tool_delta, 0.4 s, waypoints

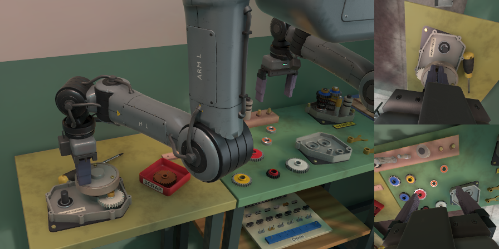R 293 526 1129, 0 100 0, 91 0 41, 94. L -207 593 767, 0 100 0, -41 0 91, 8. Base. Camera 682, 3 50 87, 100 -5 0

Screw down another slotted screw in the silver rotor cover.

R500500500 L501500500500500545493 B500500500
